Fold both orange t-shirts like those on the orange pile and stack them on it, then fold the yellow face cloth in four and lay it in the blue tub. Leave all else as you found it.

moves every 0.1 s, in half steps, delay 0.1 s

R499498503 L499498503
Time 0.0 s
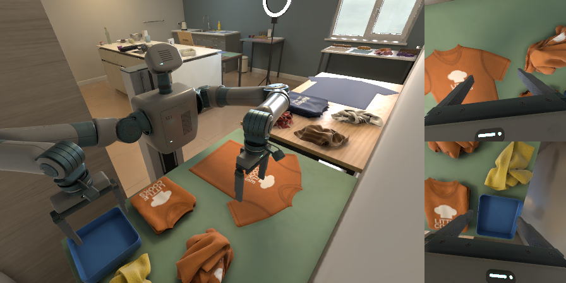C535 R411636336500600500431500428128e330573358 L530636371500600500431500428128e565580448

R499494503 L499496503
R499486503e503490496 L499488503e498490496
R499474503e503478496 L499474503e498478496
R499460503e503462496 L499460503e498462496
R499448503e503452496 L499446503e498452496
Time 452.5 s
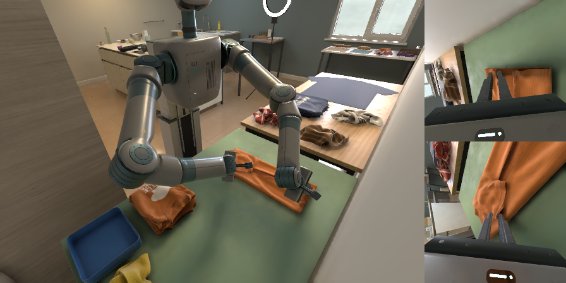C535 R519665432516568572485573434034e447578343 L599666393559571539453569445014e569580443

R482454480481488503500 L471434523487518526500e603422546
R486454487475486505500 L470432537484520529500
R487460493473484506500 L464438547483522532500
R488466495475484505500 L459446550484524534500
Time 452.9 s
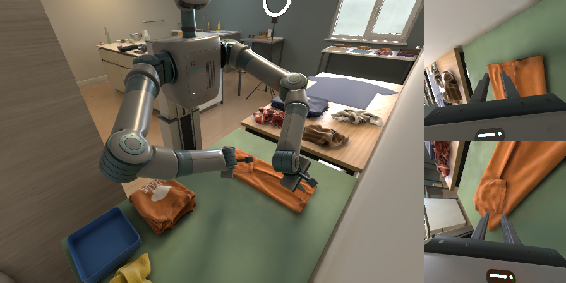C535 R517658428512574566488567427035e447568341 L593657395554579530442561446035e582569448

R487474498476480502500e551444502 L455458555489526534500
R488482500478480501500 L453470560494530531500
R487484505479476500500 L453478567497534527500
R486488508479476500500 L454484573498536526500e558482568
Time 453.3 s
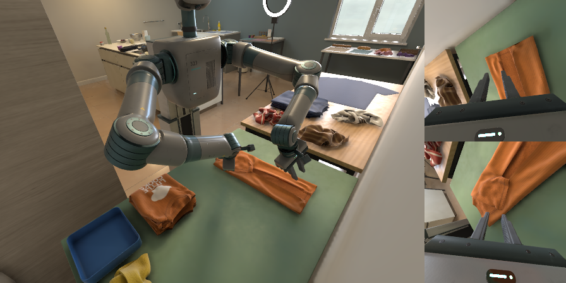C535 R515654427505582557495557418035e454559341 L587650402543589517425545451035e597561461

R483488511478476498500 L453486581500538525500e556484572
R483490514478476498500 L452486586500538525500e556482577
R481490515478476498500 L447488591500538525500
R479492516478476498500 L446490592500538525500
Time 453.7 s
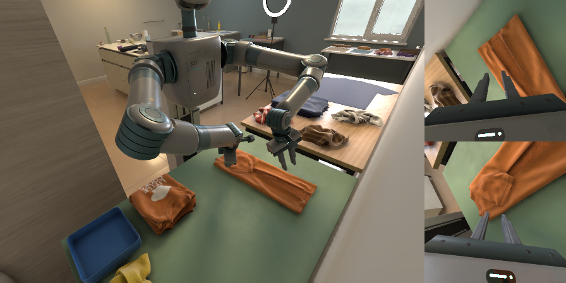C535 R513652428499588547506547412035e461553342 L579647414533594508412534468035e607558472

R479492516480476497500 L444492593501536527500
R478494519480476497500 L441492592501538527500
R478496519481476499500 L438494591501538527500
R479496521481476499500 L436496588500538525500
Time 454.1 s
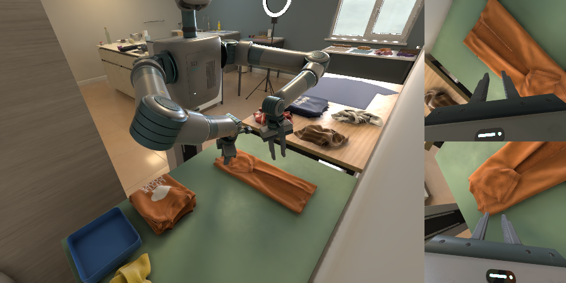C535 R509651430494593537519537409035e470549345 L571646428521598502403521487035e614558485

R479498521483474498500 L434498584502538524500e522508556
R479498521485474494500 L432500579504538520500e514508538
R479500521487472493500 L429502578506540519500e508508527
R480502522492472493500 L426506577507540517500e505512518
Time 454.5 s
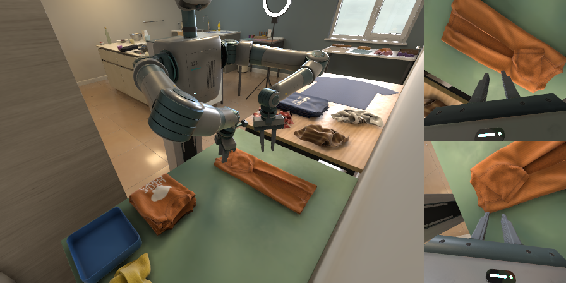C535 R506651433491596526532528409035e479547348 L561646441509600499401509508035e618559494

R481504524492470493500 L424508578509542516500
R482508526493470492500 L424512578509542516500
R480508527493470492500 L424516578509542516500
R481510529493470492500 L424518578507540517500
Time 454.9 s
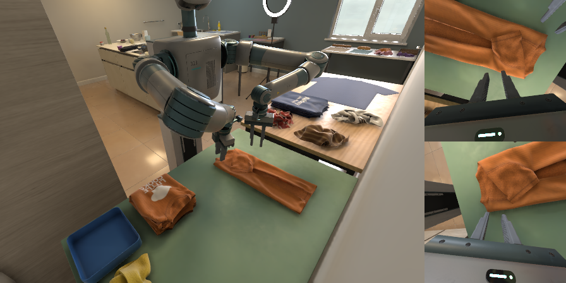C535 R504651437491598520547522414035e486548351 L549647454500600502405499531035e619561496

R481512529492470493500 L425522576507540517500
R481514529492470493500e554516536 L426524573507540517500
R481526529490472494500e559528541 L428538567503536510500
R480542529488472495500 L431558561499532503500
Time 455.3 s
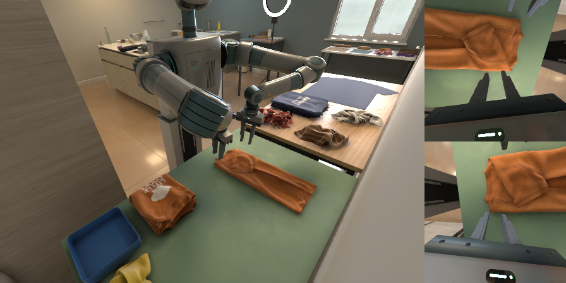C535 R501653441493599515561516423035e494551356 L538650465492599507415490551035e618567496

R481554529488476495500 L436570549496524497500
R486554524489480497500 L446570539495520496500
R491540516492486498500 L463552525496512497500
R494524510 L478530514
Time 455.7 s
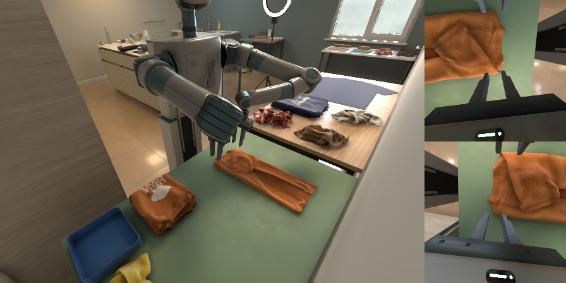C535 R498661445493599508572510431035e503559363 L528660474493599507424490564035e613580491

hold
hold
hold
L498498501
